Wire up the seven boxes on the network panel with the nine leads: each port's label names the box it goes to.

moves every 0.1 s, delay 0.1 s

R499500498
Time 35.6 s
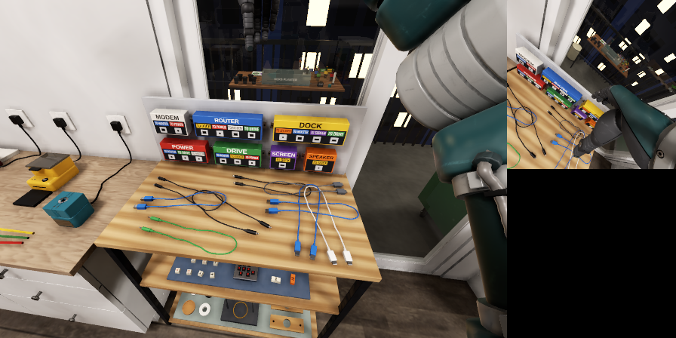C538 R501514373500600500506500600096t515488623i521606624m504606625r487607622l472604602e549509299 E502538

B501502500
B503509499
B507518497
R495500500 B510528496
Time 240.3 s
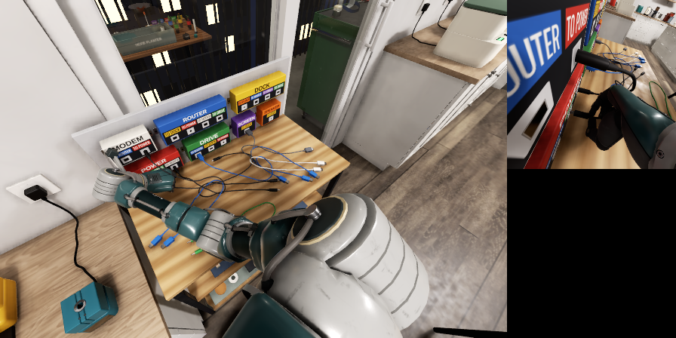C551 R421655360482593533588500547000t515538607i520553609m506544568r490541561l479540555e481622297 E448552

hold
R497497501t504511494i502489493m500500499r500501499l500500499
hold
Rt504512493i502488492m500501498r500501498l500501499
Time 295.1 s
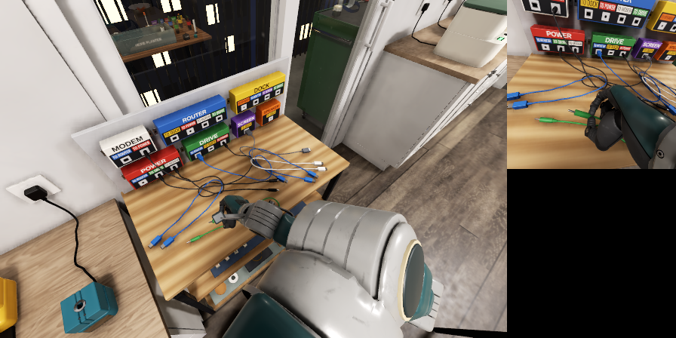C551 R477655326456589491481500598000t517537606i520552608m506545563r490543555l478542550e576620266 E448552

R530496542501517498500t502509496e498501504
R530497543501517498500t502510495i502490494e496503506
R529497543500517499500e494505508
R529498543500517499500t502512494i502489493e492506511
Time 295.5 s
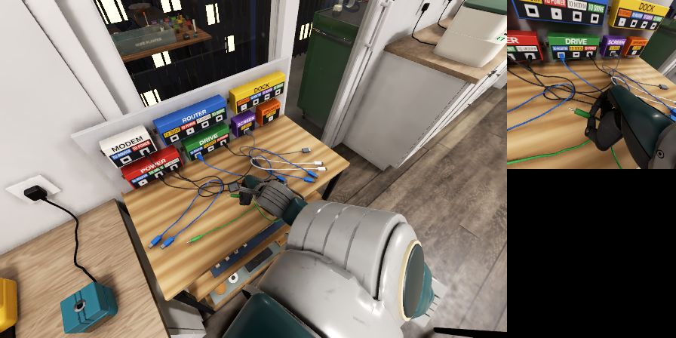C551 R493653347457590504510500600000t516537606i519552608m506545563r490543555l478542550e575621269 E448552

R529499543500518498500e490506513
R529500543500518498500t503513493e489506516
R528500544500517498500i502488492e488506519
R528501544500517498500t502511494i501490493e487506521
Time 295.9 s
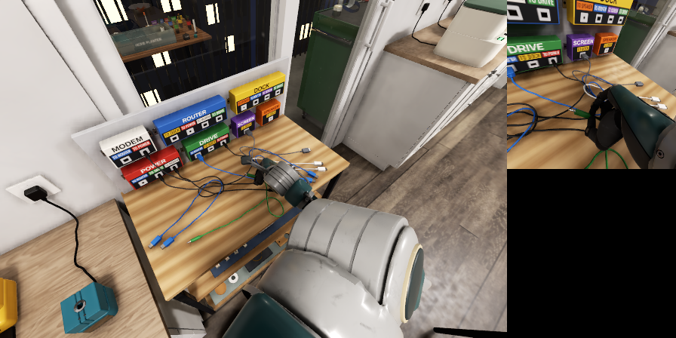C551 R506653367461591514535501594000t517538606i520552608m506545563r490543555l478542550e571623276 E448552

R528501544500517498500e485506523
R527502544500517499500t502513493i502488492e484505526
R526502544500517499500t503514492i502487491e483503529
R526502545500517498500t503516491i502486490e482500531
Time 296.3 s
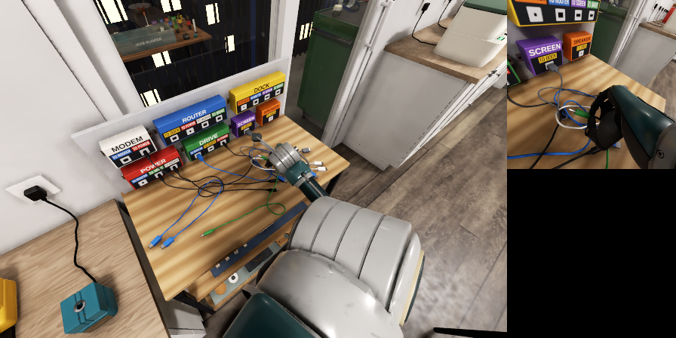C551 R519654387467592523558501582000t516538606i520552608m506545563r490543555l478542550e564625287 E448552

R525503546500517498500e480498534
R523504546500517498500e478496536
R521504546500517499500e476493539
R518504546500517499500e473489541
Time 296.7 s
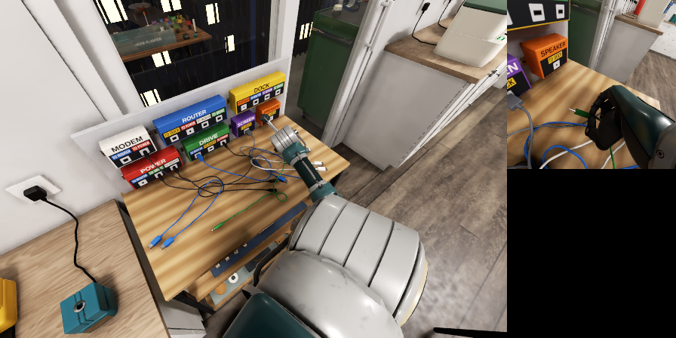C551 R529655405474592529574500567000t516538606i520552608m506545563r490543555l478542550e558624298 E448552

R514504544500515499500
R507504538500511499500
R502503530500507499500
R497501521
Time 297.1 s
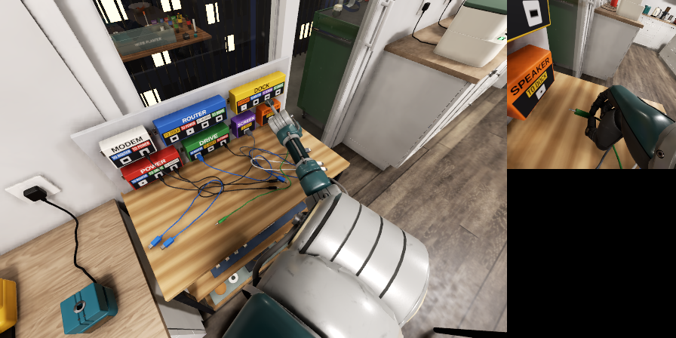C551 R537658425482593533588500548000t516538606i520552608m506545563r490543555l478542550e544618317 E448552

R494500514
R495499508t503515491i502486491
R496499504t503510494i502490494
R498499501t502507496i501493496
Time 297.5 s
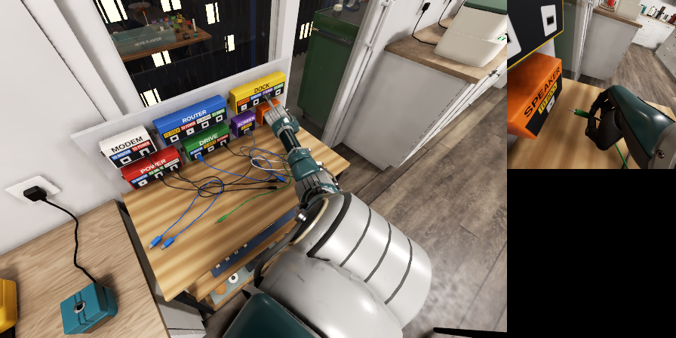C551 R535659432483593533588499547000t516538606i520552608m506545563r490543555l478542550e540615321 E448552

R499499500
hold
hold
hold
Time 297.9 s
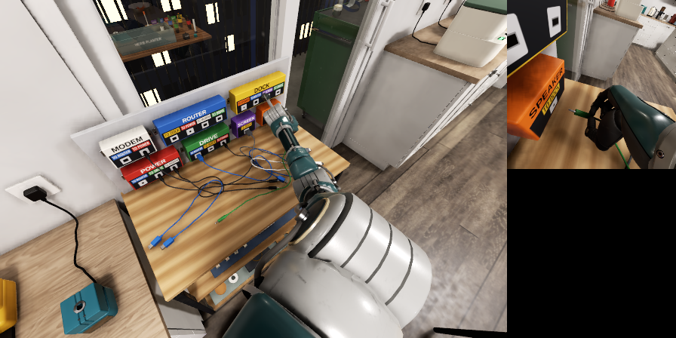C551 R535659432483593533588499547000t516537606i520552608m506545563r490543555l478542550e540615322 E448552

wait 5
R500499497
hold
hold
hold
hold
R497498503500502500500
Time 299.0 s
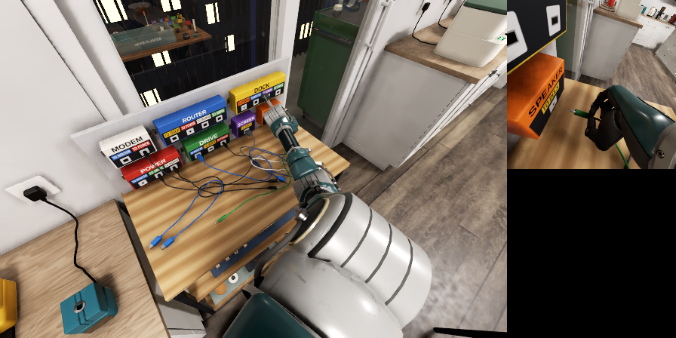C551 R535659432483593533588499547000t516537606i520552608m506545563r490543555l478542550e540615321 E448552

R494498506500505500500
R492498507500506500500
R493499505500505501500
R495498503501503501500
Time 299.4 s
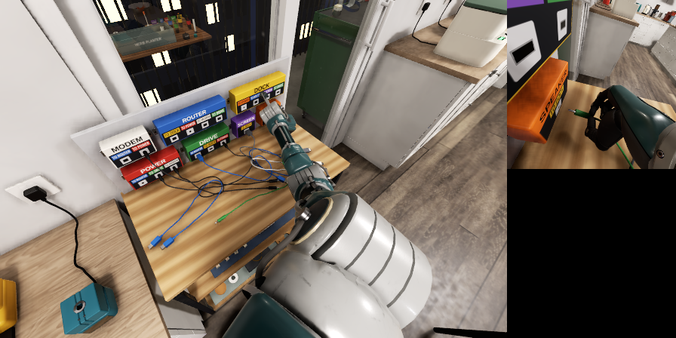C551 R532659435485593534591500541000t516537606i520552608m506545563r490543555l478542550e534612326 E448552

R498498501
R499498500
hold
R500499499
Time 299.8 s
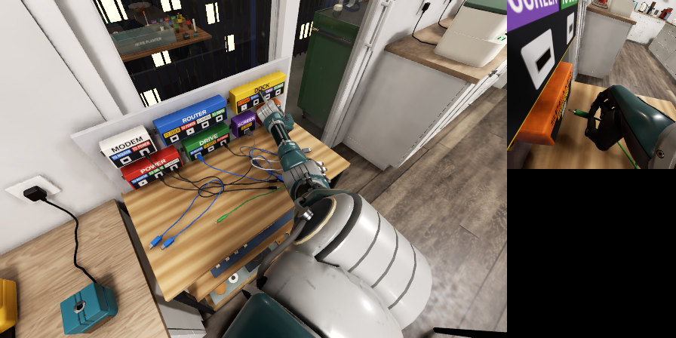C551 R531658436485593535592500539000t516537606i520552608m506545563r490543555l478542550e533612326 E448552

hold
hold
hold
hold
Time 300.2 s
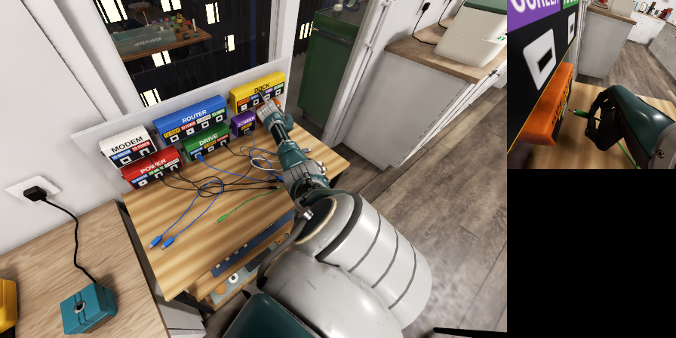C551 R531659436485593535592500539000t516537606i520552608m506545563r490543555l478542550e533612326 E448552

R499498499
R498498500499501499500
R497499501
R498499502500500500500
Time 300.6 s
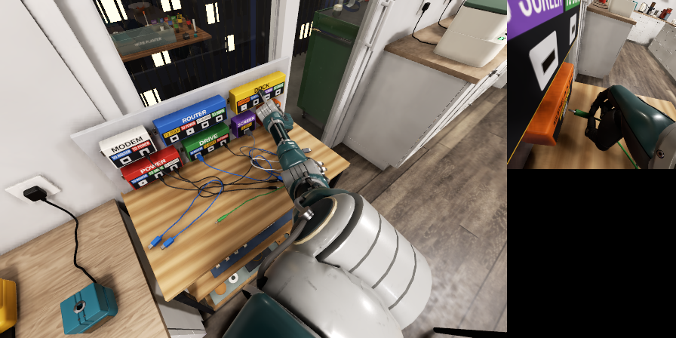C551 R531658437486593534592500538000t516537606i520552608m506545563r490543555l478542550e531611328 E448552

R498499501
R498498501
R498498501
R498498501
